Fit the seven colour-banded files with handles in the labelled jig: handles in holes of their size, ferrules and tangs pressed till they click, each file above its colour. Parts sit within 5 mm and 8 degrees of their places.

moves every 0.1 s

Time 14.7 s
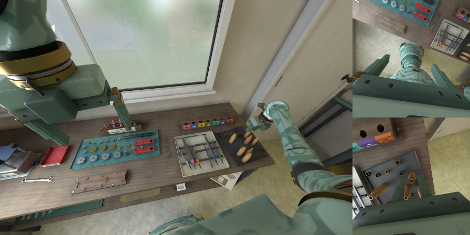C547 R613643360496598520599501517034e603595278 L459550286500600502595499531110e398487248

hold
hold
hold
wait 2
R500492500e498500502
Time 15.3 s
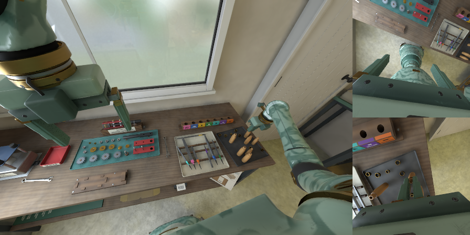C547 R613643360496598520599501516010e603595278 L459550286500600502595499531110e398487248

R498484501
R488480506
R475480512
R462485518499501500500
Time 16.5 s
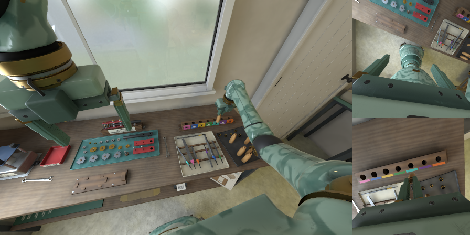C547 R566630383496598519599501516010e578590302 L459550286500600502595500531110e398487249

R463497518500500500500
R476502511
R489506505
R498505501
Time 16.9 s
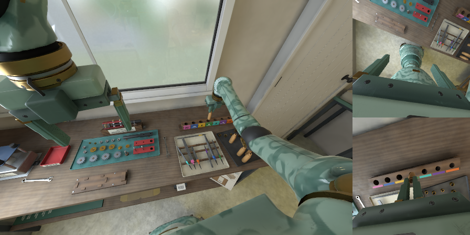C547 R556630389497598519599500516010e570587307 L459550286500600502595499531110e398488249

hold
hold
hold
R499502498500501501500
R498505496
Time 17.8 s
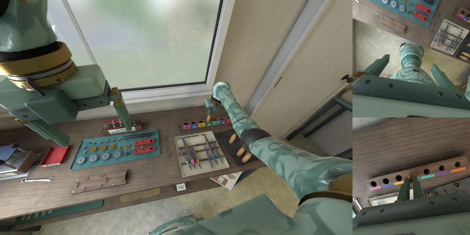C547 R555636388496598519599501515010e570589306 L459550286500600502595499531110e398488249

R500514500
R500511500
R500506500
hold
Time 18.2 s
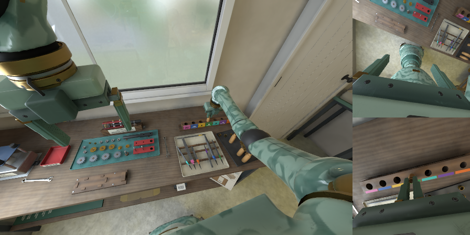C547 R555641388496598519599501515010e570589306 L459550286500600502595499531110e398488249

hold
R500499500500500501514
R500498499500500501526
R501493499
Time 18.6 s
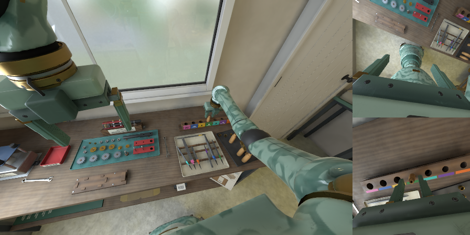C547 R555641387495598519599502515036e570589306 L459550286500600502595499531110e398488249

R503489496
R511488486
R521491473
R530493464
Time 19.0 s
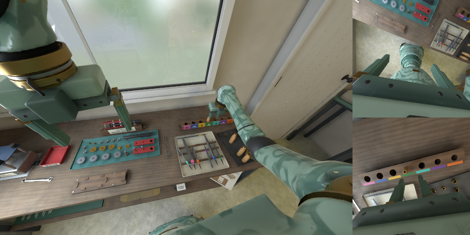C547 R561636380495598519599502515036e575593300 L459550286500600502595499531110e398488249

R534495459500499499500
R536496456e531518461
R536497456e530514460
R535497457e529509461
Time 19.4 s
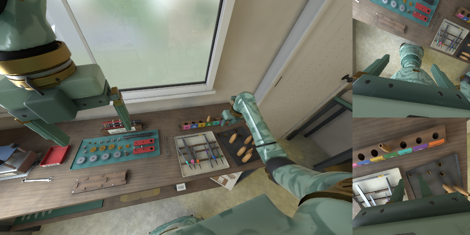C547 R576635362496598520599501516036e589600284 L459550286500600502595499531110e398487248

R533496459
R525497468
R517498479499499500500
R508500490
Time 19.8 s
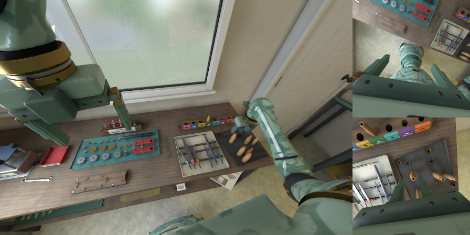C547 R585633351496598520599501516036e598601272 L459550286500600502595499531110e398487249

R503500497
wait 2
R500500499
hold
R500504500
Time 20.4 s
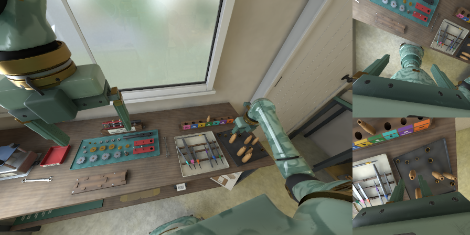C547 R586634350496598519599501517036e598601271 L459550286500600502595499531110e398487248

R500511500501500499500
R500516500
R501517500
R501512500501501500500
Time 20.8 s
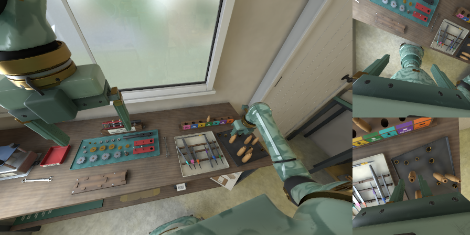C547 R586639351496598520599500517036e597603270 L459550286500600502595499531110e398487248

R500506499
hold
hold
R500499500500500500464
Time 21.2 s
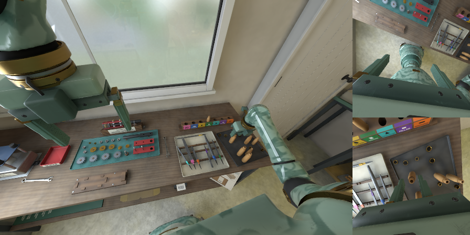C547 R586641351497598520599500516036e597603269 L459550286500600502595499531110e398487248

hold
hold
hold
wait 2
R499495500
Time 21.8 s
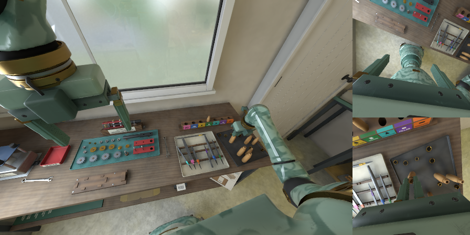C547 R586641351497598520599500516012e597603269 L459550286500600502595499531110e398487248

R496489502
R484487507e491500512
R471488513e483502519
R459490517
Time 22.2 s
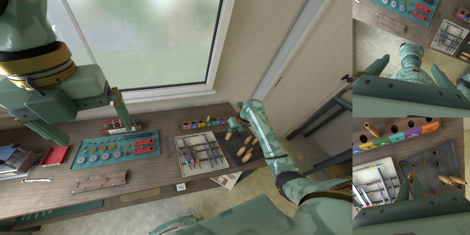C547 R577636355497598520599500516012e593603274 L459550286500600502595499531110e398487249

R453491520
R450491522
R450490522
R451490521
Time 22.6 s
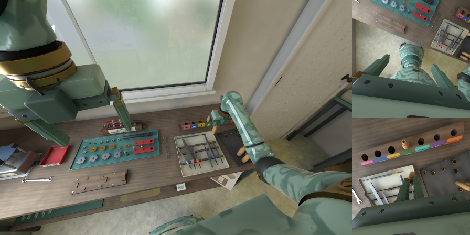C547 R557632364497598520599500516012e581603286 L459550286500600502595500531110e398487248

R451491521500499501500
R450491521
R450491522
R450491522
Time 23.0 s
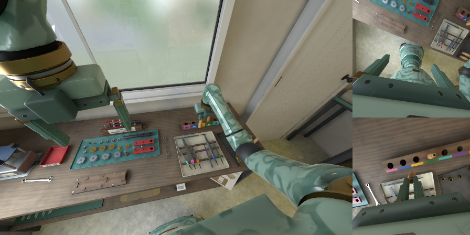C547 R535629373496598519599501517012e566598297 L459550286500600502595500531110e398487248

R451491521
R456493518
R464497515
R478502509
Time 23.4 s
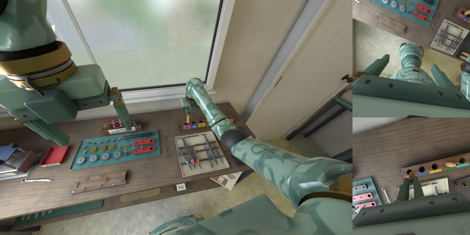C547 R519627379496598519599501517012e553590306 L459550286500600502595499531110e398487248

R491506504
R499506501
hold
hold
hold
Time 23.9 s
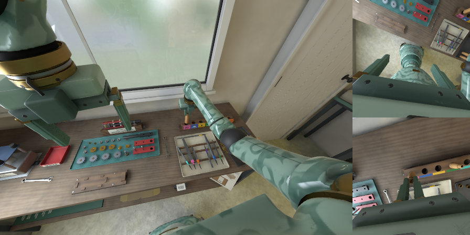C547 R517629381496598520599501517012e552589306 L459550286500600502595499531110e398487248

R499502499500501500500
R499505498500501501500
R499509498
R500512500
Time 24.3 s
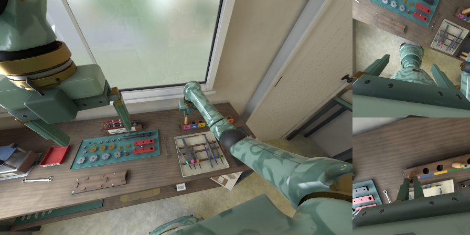C547 R516632380495598520599502516012e552590306 L459550286500600502595499531110e398487249

R500515500
R500515499
R500514499500500500500
R500511499
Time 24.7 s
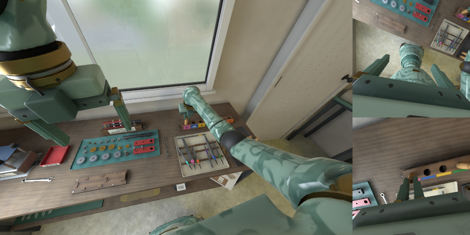C547 R517638380495598519599502516012e552591305 L459550286500600502595499531110e398487248

R500506500
hold
hold
hold
R500499499500500500514
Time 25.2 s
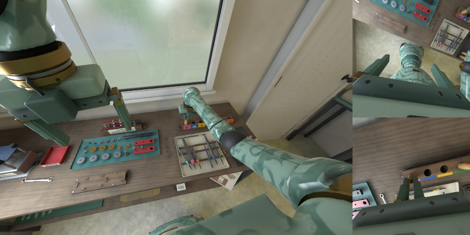C547 R516639381495598519599502516012e552591305 L459550286500600502595499531110e398487248

R500497499500500500521
R500492499
R502485499
R510482497
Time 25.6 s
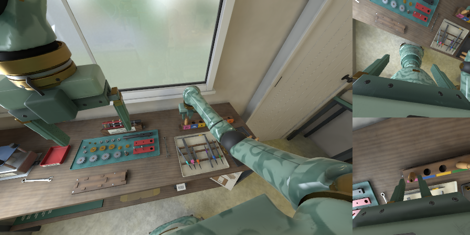C547 R517636380495598519599502516033e552591305 L459550286500600502595499531110e398487248

R520484493501500500500
R533491488
R544497484501500500500
R549501482502500500500
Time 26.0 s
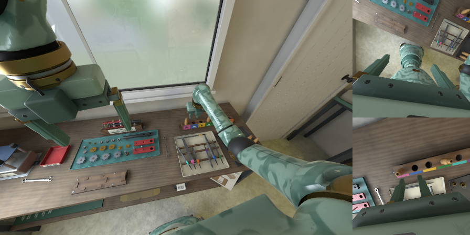C547 R527632377495598521599502516033e562596300 L459550286500600502595499531110e398487248

R550502482502500500500
R550503482502500500500
R550503482
R550502482501500500500
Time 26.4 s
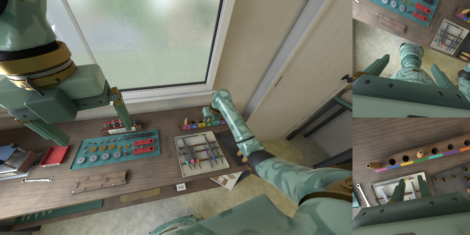C547 R551633368494597524599502516033e577601290 L459550286500600502595499531110e398488249

R550502482502500500500
R549502482502500500500
R549502482502500500500
R549502483
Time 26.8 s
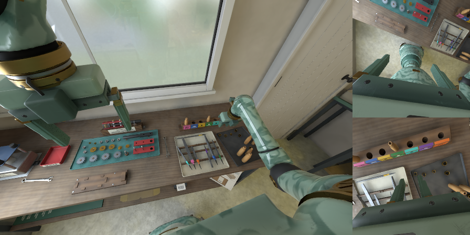C547 R569634362494596527599501516033e592601278 L459550286500600502595499531110e398487249

R549502482502500500500
R549502482502500500500e523496472
R550502482502500500500e519496473
R548502483e516496476
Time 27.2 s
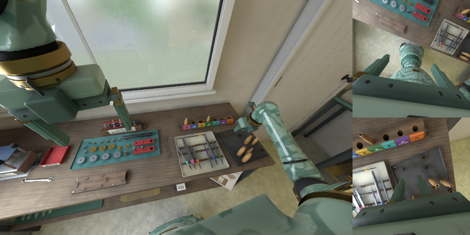C547 R593635354494595530599501516033e603600267 L459550286500600502595499531110e398488249

R545502484501500500500
R533501488501500500500
R521501493501500500500
R510500496
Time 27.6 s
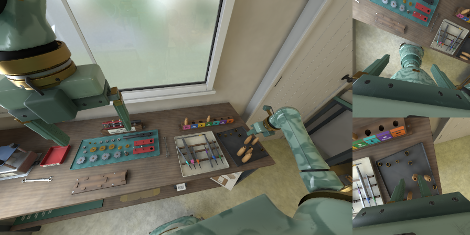C547 R608635349493594532599501516033e608598260 L459550286500600502595499531110e397487249

R503500499
hold
hold
R501506500
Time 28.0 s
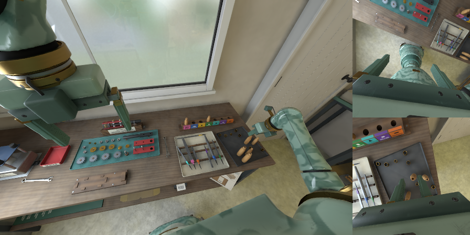C547 R608636348494594532599501516033e608598260 L459550286500600502595499531110e398487248

R501513500501500500500
R501517500
R501516500501500499500
R501510500
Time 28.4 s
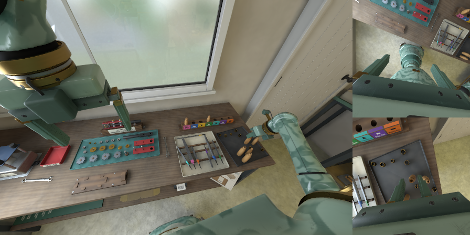C547 R609642349494594533599500516033e606600259 L459550286500600502595499531110e398487248

R500503499501500500500
hold
hold
hold
R500500500500500500467
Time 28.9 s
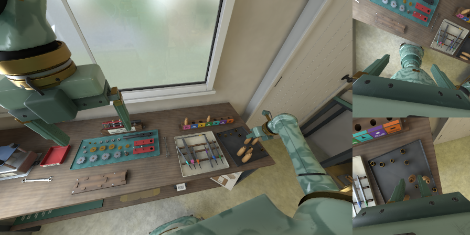C547 R609643348494594534599500516033e605600258 L459550286500600502595499531110e398487248

hold
hold
hold
hold
hold
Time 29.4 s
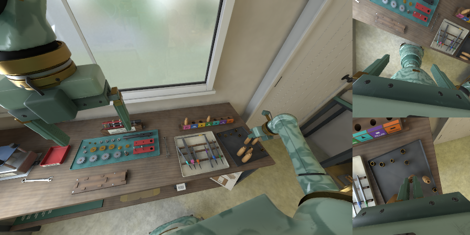C547 R609643348494594534599500516010e605600258 L459550286500600502595499531110e398487248

R499494500
R496488503
R485486511e497500513
R472487520e491501522
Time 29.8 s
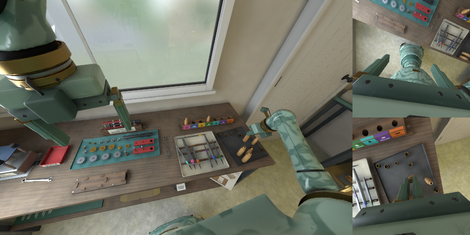C547 R606639351494594534599500516010e605599260 L459550286500600502595499531110e398487249

R463488527e487501530
R458489531e483501534
R456490532e479501536
R455489533e476499537
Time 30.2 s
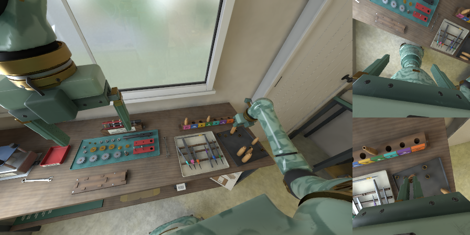C547 R587634365494594533599500516010e598600274 L459550286500600502595500531110e398487248

R457489534500500500500e473497537
R459490535
R468493540
R477495543
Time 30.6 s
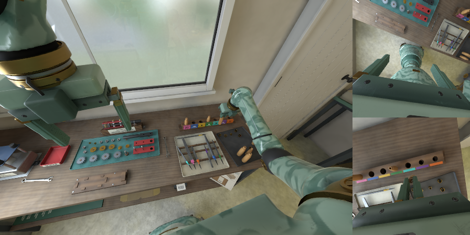C547 R571631381494594533599501516010e586597291 L459550286500600502595499531110e398487248

R487497536
R494498524
R498499511
R500500503
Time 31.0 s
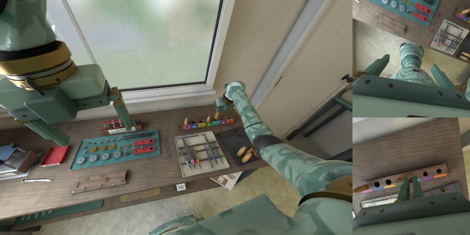C547 R568630390494594533599501517010e580591301 L459550286500600502595499531110e398487248

hold
hold
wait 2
R500502500
R499505500500501501500
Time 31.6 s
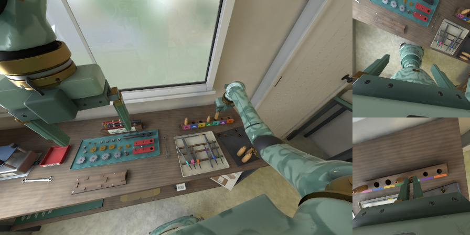C547 R569631390494594533599501517010e580591300 L459550286500600502595499531110e398487248

R499509500
R500513499
R500515499
R500516499
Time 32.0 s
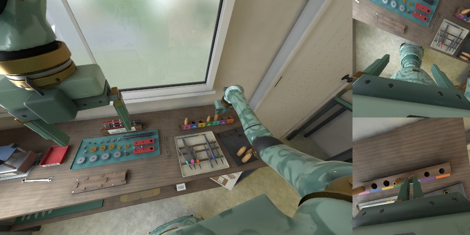C547 R568636390493594533599501516010e580592300 L459550286500600502595499531110e398487248

R500514500
R500511500
hold
R500501500
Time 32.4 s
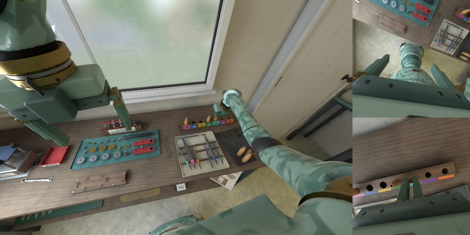C547 R568641390493594533599501516010e579593299 L459550286500600502595499531110e398487248

hold
hold
R500499500500500500514
R500497500500500500522
R500491499
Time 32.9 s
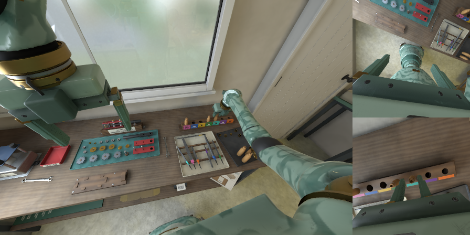C547 R568641390493594533599501516032e579592300 L459550286500600502595499531110e398487248

R502484498
R509482492
R518485485
R529493475
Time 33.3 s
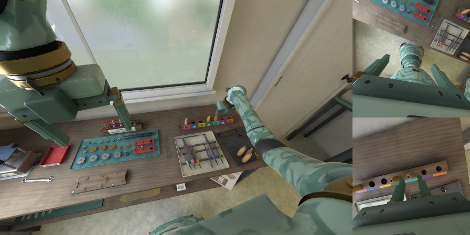C547 R572634387493594533599501516032e583593297 L459550286500600502595499531110e398487248

R537499469500499500500
R541502465
R542503464
R542504464
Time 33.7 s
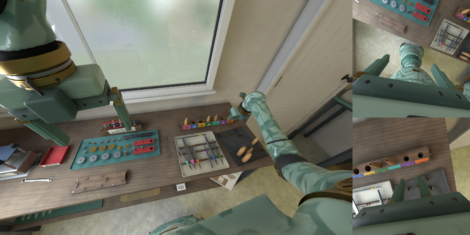C547 R589634373493594534599501516032e597596283 L459550286500600502595499531110e398487248

R541504465e524501466
R541503465e521500466
R541503465e519499467
R540504466
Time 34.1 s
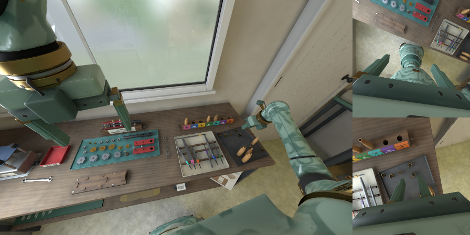C547 R604636360493594534599501516032e606597268 L459550286500600502595499531110e398488249

R538504468
R529502476
R519501484
R509501493
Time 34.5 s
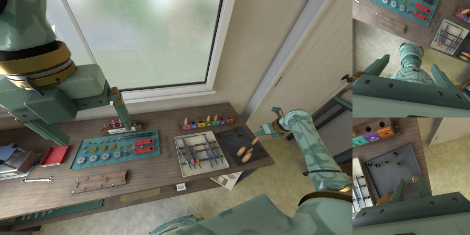C547 R619637348493594534599501516032e611595258 L459550286500600502595499531110e398487249

hold
R500500500
R500499499
hold
